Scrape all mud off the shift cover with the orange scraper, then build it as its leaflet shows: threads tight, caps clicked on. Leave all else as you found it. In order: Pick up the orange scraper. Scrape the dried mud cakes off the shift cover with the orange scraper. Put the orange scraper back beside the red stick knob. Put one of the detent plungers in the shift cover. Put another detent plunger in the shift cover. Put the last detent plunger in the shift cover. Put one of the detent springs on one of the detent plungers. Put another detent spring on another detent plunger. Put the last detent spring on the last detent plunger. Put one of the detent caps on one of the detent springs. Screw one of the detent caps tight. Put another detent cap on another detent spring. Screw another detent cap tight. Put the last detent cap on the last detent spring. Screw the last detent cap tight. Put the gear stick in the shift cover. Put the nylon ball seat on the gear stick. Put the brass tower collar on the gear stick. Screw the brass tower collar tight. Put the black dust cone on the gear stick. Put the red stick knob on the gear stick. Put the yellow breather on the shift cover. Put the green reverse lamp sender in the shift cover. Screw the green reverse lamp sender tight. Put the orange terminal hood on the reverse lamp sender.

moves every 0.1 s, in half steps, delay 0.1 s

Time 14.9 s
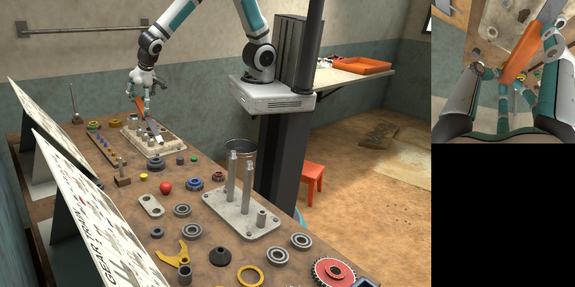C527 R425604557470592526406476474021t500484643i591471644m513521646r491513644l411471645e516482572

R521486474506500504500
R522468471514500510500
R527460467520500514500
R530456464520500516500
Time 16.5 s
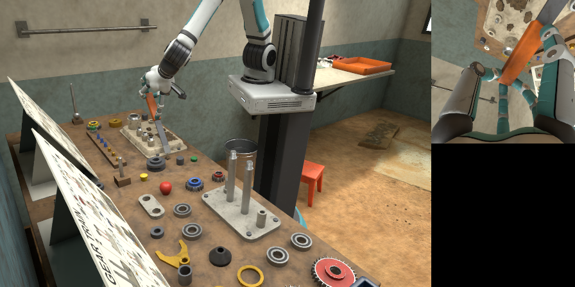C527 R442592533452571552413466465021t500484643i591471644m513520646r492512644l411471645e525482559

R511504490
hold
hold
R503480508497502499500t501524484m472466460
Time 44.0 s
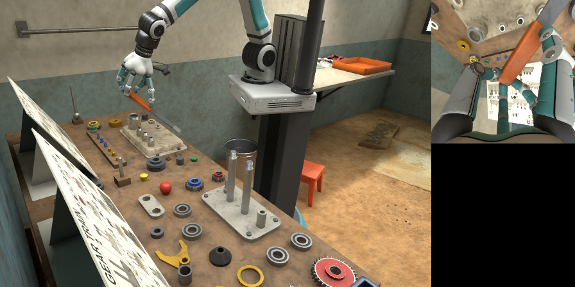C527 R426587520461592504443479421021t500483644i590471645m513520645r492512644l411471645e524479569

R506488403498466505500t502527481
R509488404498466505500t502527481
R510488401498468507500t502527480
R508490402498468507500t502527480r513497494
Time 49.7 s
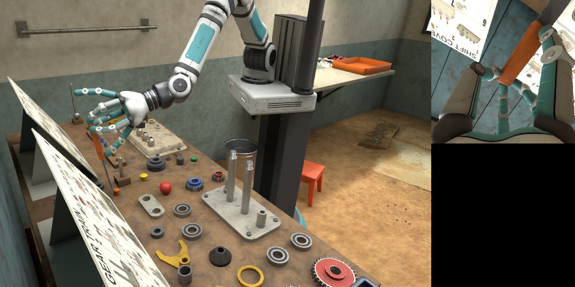C527 R422583439414528457532464412021t500483644i590471645m512520645r491512644l411471645e517500533

Rt502527480
R501496504t502527480
R502494506t502527480
Rt502527480
Rt502527480
Rt502527480
Rt502527480
R501492502t502527480
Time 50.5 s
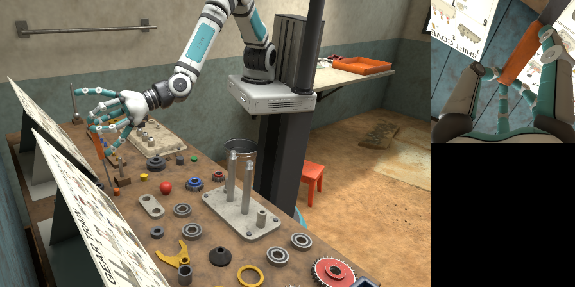C527 R422583439414528457532464412021t500483644i590471645m512520645r491512644l411471645e517500533

R496482501t502527480
R496470499t502527480
R498466501498500501500t502527480
R499464504499502498500t502527480
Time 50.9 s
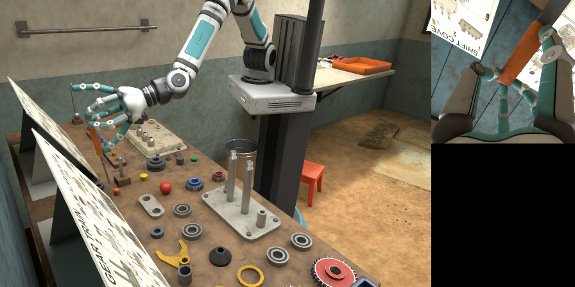C527 R421579439414528457532463413021t500483644i590471645m512520645r491512644l411471645e517499534

R499460509504502488500t502527480
R500458511510500480500t502527480
R502468512511500477500t502527480
R506482513510500475500t502527479
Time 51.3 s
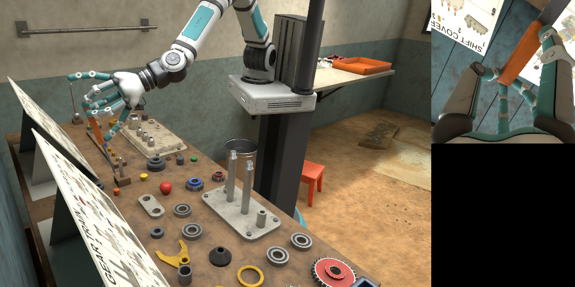C527 R420571441417538460527464411021t500483644i590471645m512520645r491512644l411471645e519494539

R511494513512500473500t502527479
R513500514512498473500t502527480
R514508516512498475500t502527480m475464461
R513516519512500473500t502527480
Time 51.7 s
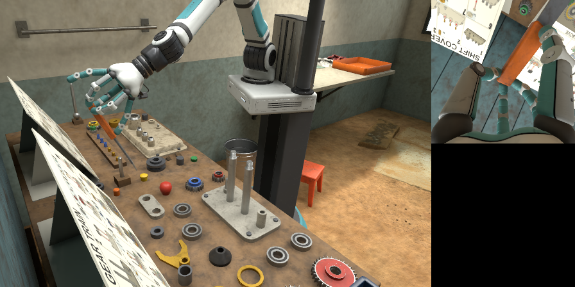C527 R423572443426555463521467408021t500483644i590471645m512520645r491512644l411471645e520491542

R513526519513500470500t502527480m475464460
R513534514515496469500t502527480
R515540512517494469500t502527479
R518546509519492468500t502527480
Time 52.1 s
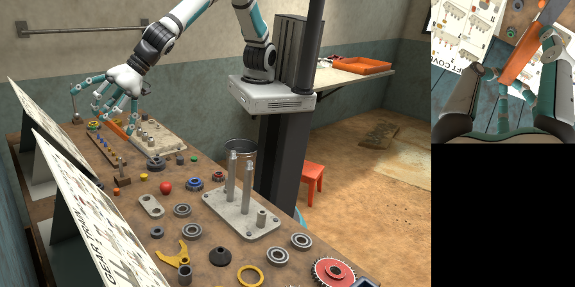C527 R426579446442576469516473405021t500483644i590471645m512520645r491512644l411471645e518492543

R523550505519490468500t502527480
R532554501517488469500t502527480
R538560499517488471500t502527480
R541566496519488470500t502527480
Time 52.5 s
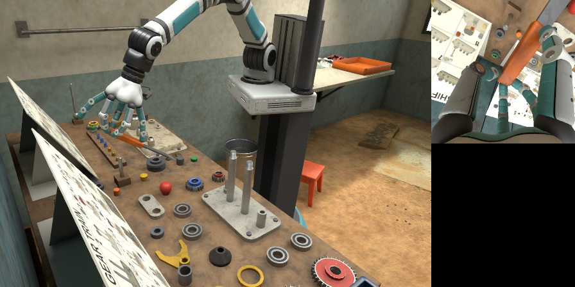C527 R432592447464590477518483403021t500483644i590471645m512520645r491513644l411471645e513498538

R540572494519486470500t502527479
R536576494520486472500t502527479
R528580495521488474500t502527480
R522578497521492474500t502527480
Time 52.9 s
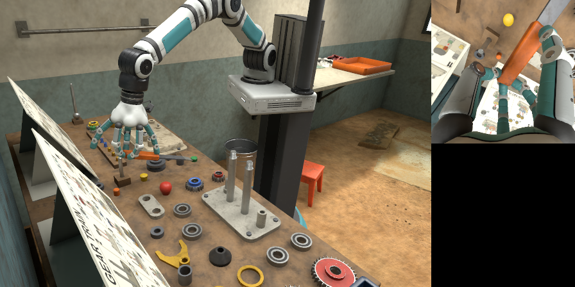C527 R440609445486598489525493403021t500483644i590471645m512520645r491513644l411471645e507509530

R516570499517494477500t502527480
R511542500510496486500t502527479
Rt502527480
Rt502527480
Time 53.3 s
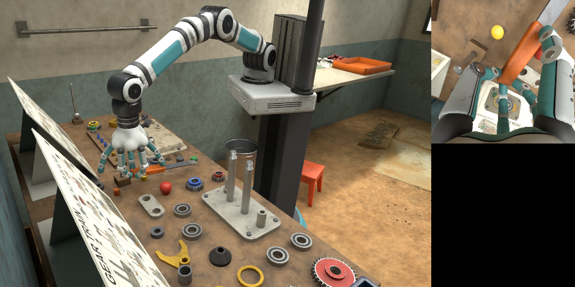C527 R444623444500600499528500404021t500483644i590471645m512520645r491513644l411471645e502525522

Rt502527480
R501498502t502527480
R501510502502498499500t502527480
R502526506t502527480
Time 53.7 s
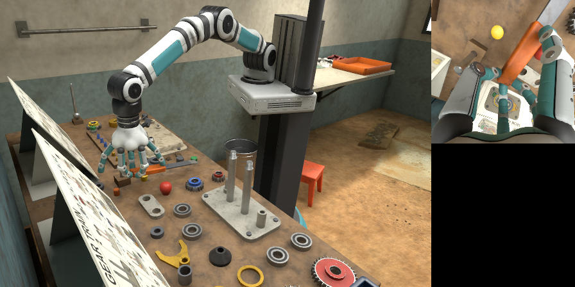C527 R444623444500600499529499404021t500483644i590471645m512520645r491513644l411471645e502525522

R502534506t502527480
R501536504t502527480
R501534504t502527480
R501528504t502527480
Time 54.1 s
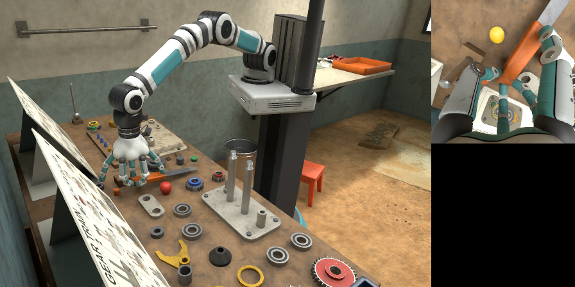C527 R444631445500600500529500404021t500483644i590471645m512520645r491513644l411471645e501529521

R501524502t502527480
R501528502498500501500t501523484m479470471r511496495
R501520502t501511494i499500501m489484489r505499498
R501510502t500500499m499500500r499500500
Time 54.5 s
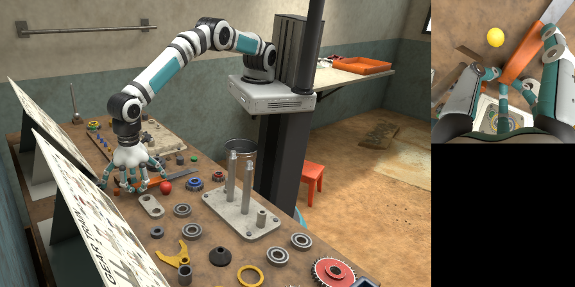C527 R444636445503600502529501404021t500483644i592470643m513520645r492512644l411471645e499534520

Rt500500499m500501500r499501500
Rt500500499r499501500
R501494502t500500499m500500499r499502500
R501484502i500501500r498502500l497499499
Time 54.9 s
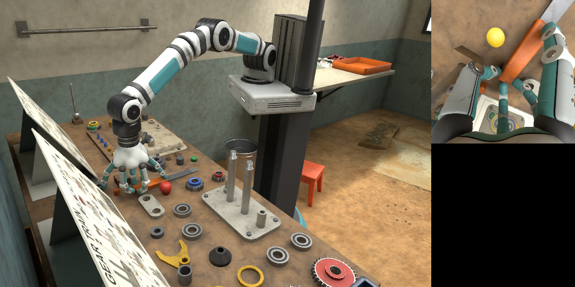C527 R444636445502600501529500404025t500480645i593470643m514522646r491513644l411471645e499534520

R503474501t500496500m502502499r497505500
R503466501t500491501i510497494m505506500r493510501l489497494
R501474502t500489502i513495492m506507501r492511502l487496492
Rt500491502i514495490m505505501r493509502l487496492
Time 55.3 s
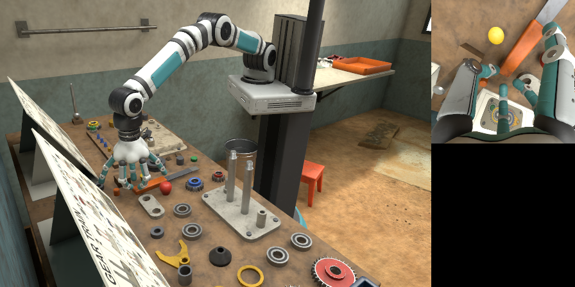C527 R444632445500600500529500404032t500477645i595470643m515523645r488518645l408470643e500530521

Ri510496492m502501501l489497493
Ri507497494l492497494
R501496504t500501500i506498495m501500500r500499500l492497493
R505480507t500504500m499497500r502496500
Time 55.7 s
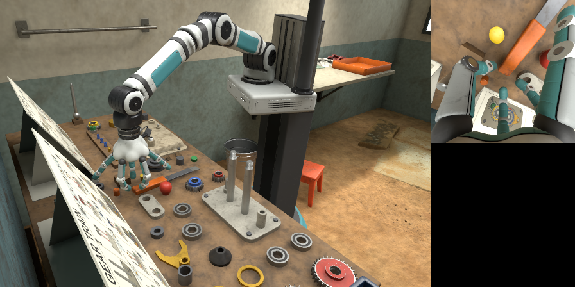C527 R444631445500600500529500404049t500468646i610464631m520527646r481526646l392465633e500529521

R508460512t500508500m496495500r505493500
R505440532t500510500m494492500r506492500
R498432554t500505500m493491500r503496500
R485438573t500504500m497496500r503496500
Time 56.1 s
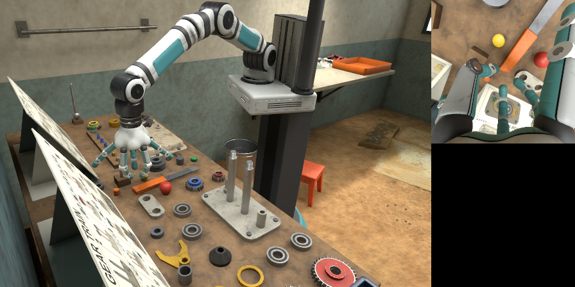C527 R444622450500600499529500404033t500477646i613464630m516522647r486520647l388463629e502522524

R474452583t500502500m497496500
R463472589502498499500t500505498m498497498r503496498l501501501
R457488589t500501500m500499500r500499500l500501500
R452504587t500502499m499498499r501498499
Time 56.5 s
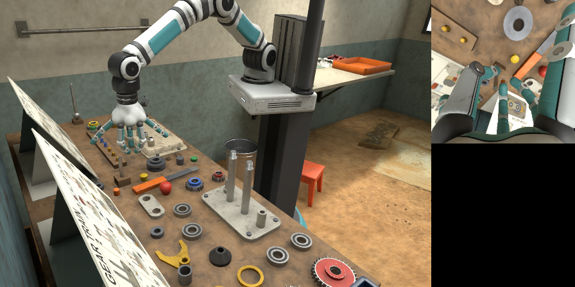C527 R437613468500600500530500405024t500481646i613464630m512517646r488516646l388463629e502509535

R446518582t500507497i498501502m496495497r504495497l502501502
R445538568t500499501i500500499m500501501r500501501l499499500
R446556553t500499500m500501500r500500501
R455560530t500495502m502502502r498503502
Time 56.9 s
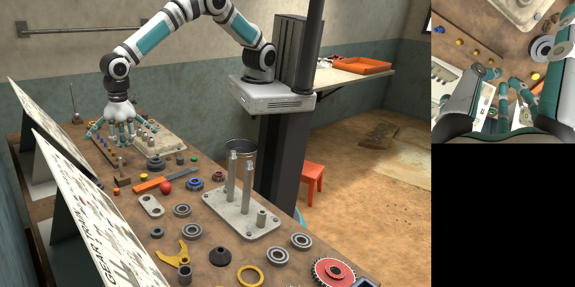C527 R425620484500600500530500405019t500483645i611464631m511515645r490514645l388464630e496508541

R470552511
R486530503i501500500
R496510501i500500501
R501498502500500500500i500500501
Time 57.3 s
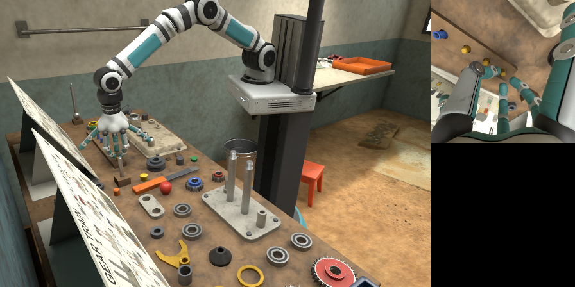C527 R419630486500600500530500405024t500480646i613463628m512516646r488516647l387463629e490516541

hold
hold
R503506501
R503514501
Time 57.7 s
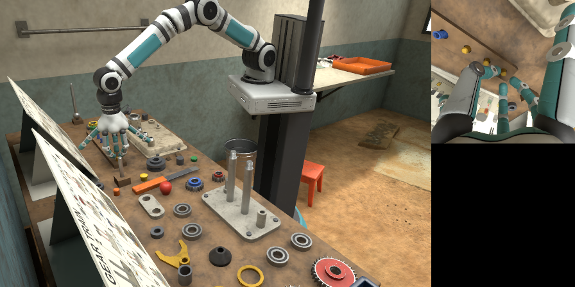C527 R419630486501600500530500405025t500479646i612464630m512516646r488516647l387463629e490516541

R503518501
R501516502t500501500m499499500r501499500
R501508502t500504500m497496500r503496500
hold
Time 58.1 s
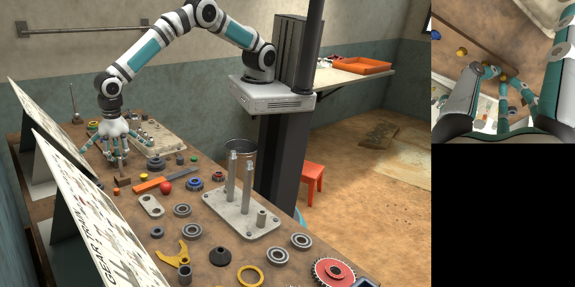C527 R419634486501600500530500405024t500480646i612464630m512516647r488516647l387463629e489518540

Rt500504500m497496500r503496500
Rt500504500m497496500r503496500
Rt500504500m497496500r503496500
Rt500504501m497496500r503496500
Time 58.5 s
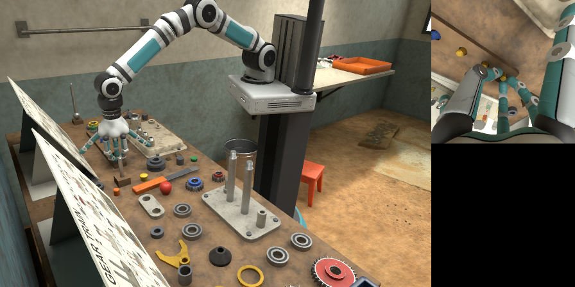C527 R419634486501600500530500405013t500485646i612464630m509512647r492511647l387463629e489519540

Rt500504501
Rt500503498m497497498r502497498l501501501
R503494501t500507495i498500502m495494495r504494495l505502505
R503476503t500507494i494502505r505493494l506502505
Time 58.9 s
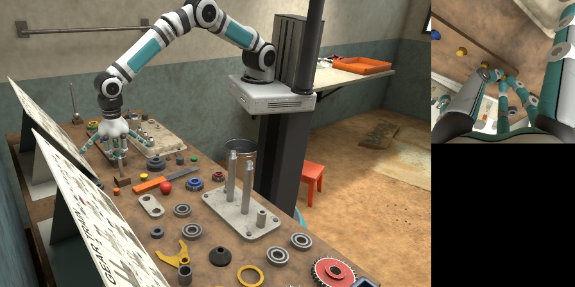C527 R419634486501600500530500405008t500487647i612464630m507510647r493509647l388464629e489519540

R506454506t500508494i492502507m495494495l506502505
R523438524t500509494r505494495l506502505
R544434540500502500500t500509495i494502505r505494496l506502505
R560444557i495502504m495494496l506502505
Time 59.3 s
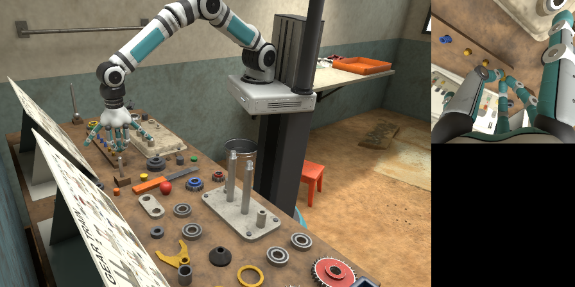C527 R423624489500600500530500405006t500488645i605466636m507509646r493509646l394466635e492512542

R570462567500502500500l506502504
R573478570
R570492567500502500500
R554504553m495493495l504501502
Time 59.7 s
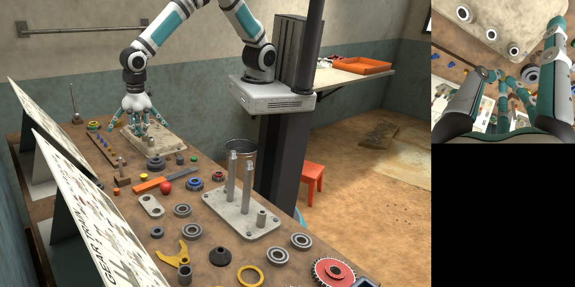C527 R438617503500600500529500404006t500488645i600467640m507509646r493509646l401468640e503495552

R538508536i499500500l505502503
R519506517502500499500
R506502506r506494495l505501503
Ri496501502
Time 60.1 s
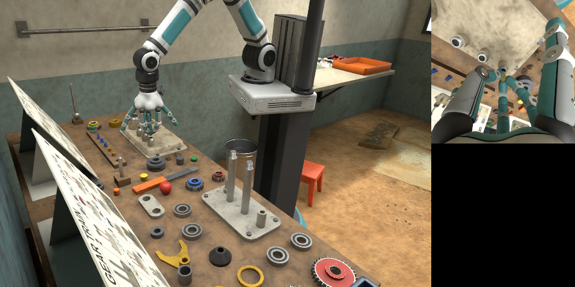C527 R445618510500600500528500404006t500488645i599468640m507509646r493509646l405470643e508490556

Ri494502503
hold
R501508502i495502503r505494496
R503518501i495502503
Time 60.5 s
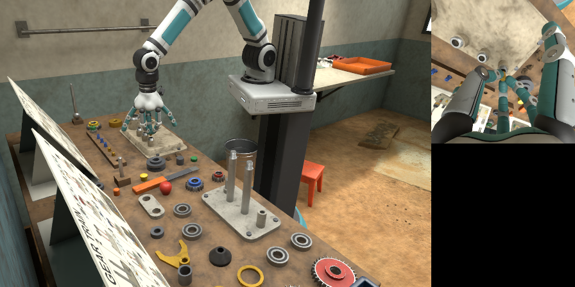C527 R445618510500600500528500404006t500488645i594469643m507509646r494509646l409470645e508490556

R502520499
R500516500t500506497i498501501m497495497r504495497
R501508502t500502499i501499499m499498499r501498499
Rt500499500i503499498m500501500r500501500
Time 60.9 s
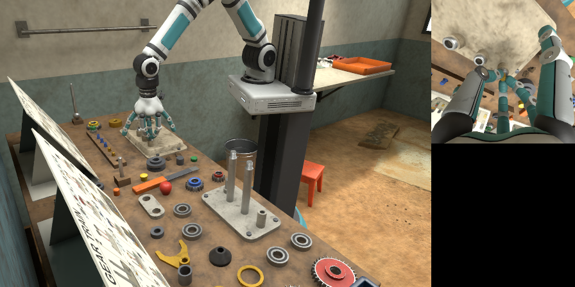C527 R445623509500600500528501404007t500488646i590471645m507509646r494509646l409470645e506492555

Rm500501500r500501500
Rm500501500r500501500
Rt500499499m500501499r500501499
Rt500497499m502502499r498502499
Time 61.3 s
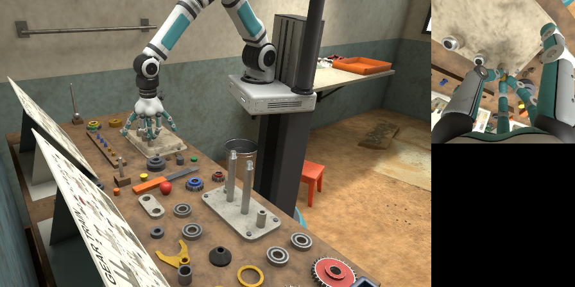C527 R445623509500600500528500404010t500486646i593470643m508510647r493510647l409470645e506492554

Rt500493500i507498496m505507499r495507499l493498496
Ri512496493m504506501r495506501l488496493
Rt500496501i513496492l484495489
R501494502t500499501i512496491r499502501l487496490
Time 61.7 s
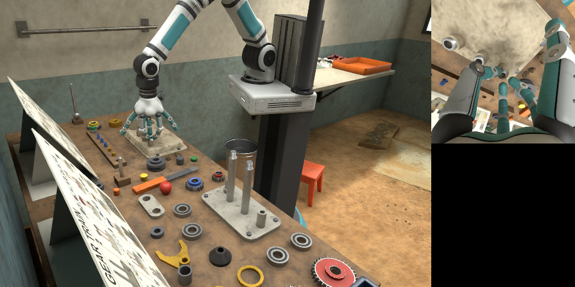C527 R445623509500600500528500404023t500480646i601467639m511516646r489515646l401467640e506492554

R496480499i509497492l490497491
R486466496l493498494
R458472483i504499496
R430488469500498500500
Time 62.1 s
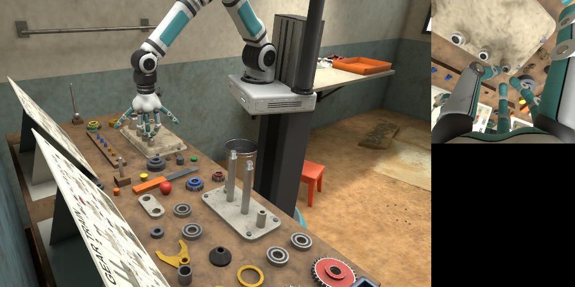C527 R442618508500600500528500404024t500480646i611464631m512516647r488516646l388464630e507491555

R415506462
R415518462500498500500
R420530464498498501500
R427536468498498501500
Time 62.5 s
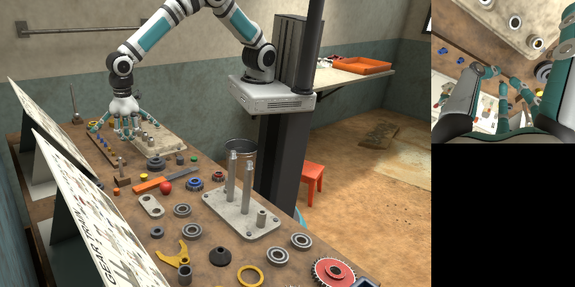C527 R424621499501600501530501405024t500480646i612464629m512516647r488516646l387463629e496502549

R450538477
R473536488
R490520497
R498504501
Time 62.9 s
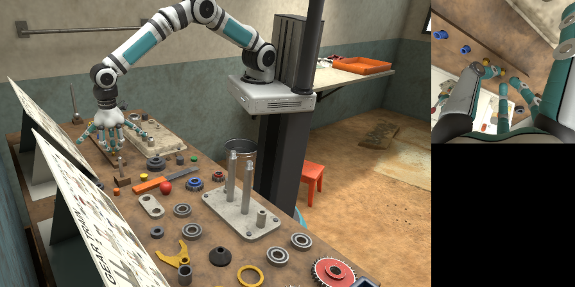C527 R414629495501600501530500405024t500480646i612464629m512516647r488516646l387463629e487516545

hold
hold
R501506502
R501514502
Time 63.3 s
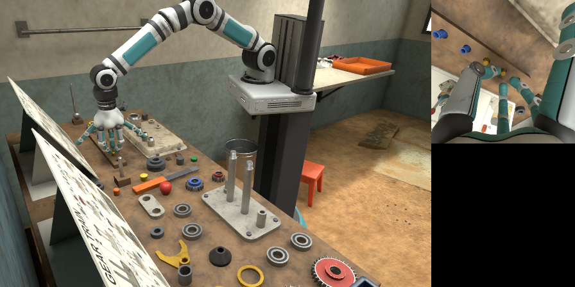C527 R413630495500600500530500405024t500480646i612464629m512516647r488516646l387463629e487516544

R501518502
R503518501t500501500m499499500r501499500
Rt500505500m497496500r503496500
hold
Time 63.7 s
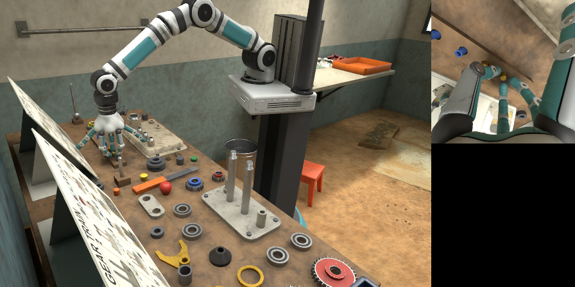C527 R413634495500600500530500405023t500480646i612464629m512516647r489516646l387463629e486518544

Rt500505500m497496500r503496500
R501498502t500505500m497496500r503496500
Rt500505500m497496500r503496500
Rt500501499m499499499r501499499
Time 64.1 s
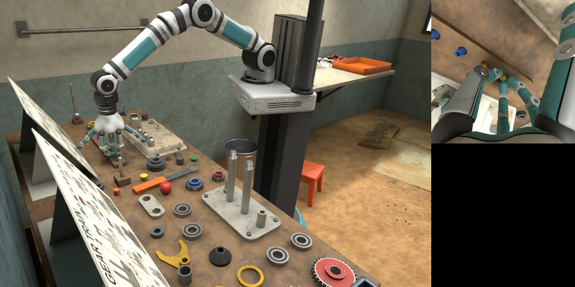C527 R413634495500600500530500405011t500487647i612464629m508512647r492512647l387463629e486519544

Rt500504498i499500501m497496498r502496498l501500501
Rt500508495i497501503m495493495r504494495l504501503
R501494504t500511494i495501504m494492495r506492495l507502506
R503476503i494502505
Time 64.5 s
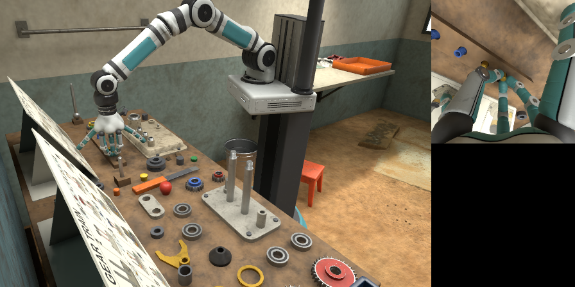C527 R413634495500600500530500405007t500489646i611464631m507510646r493509646l390464632e486519544

R507454508t500509495i494502505r505494496l506502505
R523438524i494502505l506502505
R539432546500498500500i494502504l506502505
R556444563i494502504l506502504
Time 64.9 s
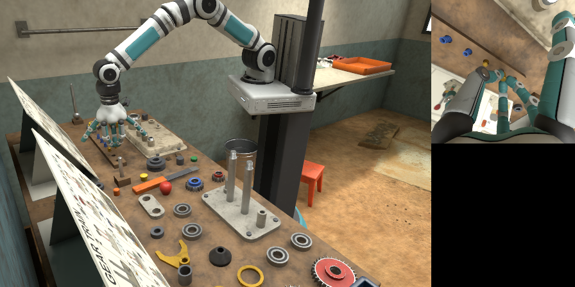C527 R415626497500600500530500405007t500489646i605466636m507510646r493509646l396466637e489512546

R565462572i494502504l503501502
R568480574i493502504
R565492571500498500500i493502504l503501501
R551502556i494502504l503501502
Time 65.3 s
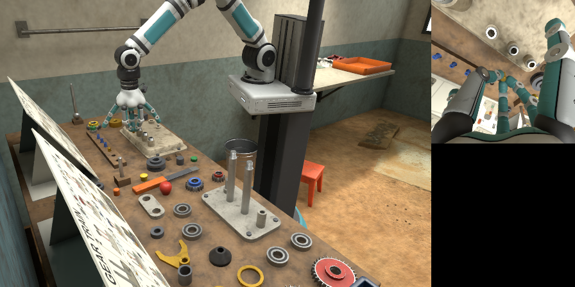C527 R431617513500600500531500405007t500489646i596469641m507510646r493509646l401468640e500496556

R535508541i495502503r505494496l503501502
R518508521i495502503l504502502
Rl502501501
hold
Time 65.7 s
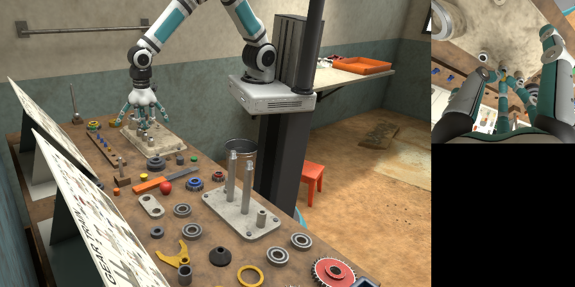C527 R437618520500600500532500405007t500489646i590471645m507510646r493509646l406469643e505491560

Ri499500500l503501501
R503500501
R503508501
R503516501l503501501
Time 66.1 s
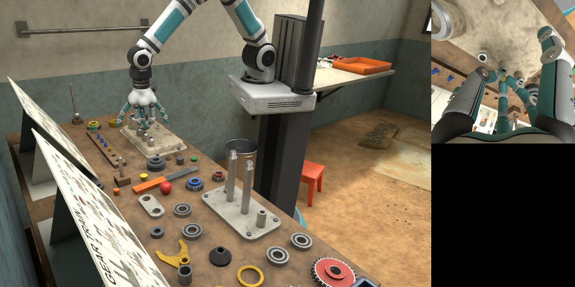C527 R437619520500600500532500405007t500489646i589471645m507510646r493509646l409470644e505491560

R501518502
R501514502t500506496m496494496r504496497l501500500
R501508502t500502499m499498499r501498499l499500500
Rt500499500m500501500r499500500
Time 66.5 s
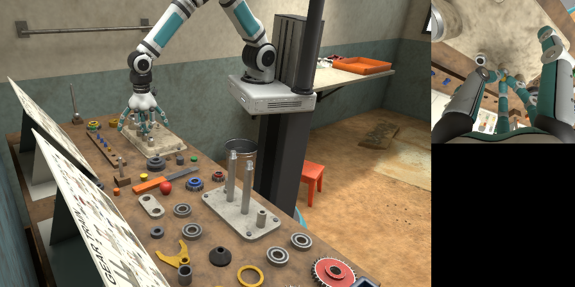C527 R437623520500600500532500405007t500489646i589471645m507510646r493509646l411471645e503492559

Rm500501500r499501500
Rt500499500m500501500
Rm501501500r500501500
Rt500497500m502503500r499503500
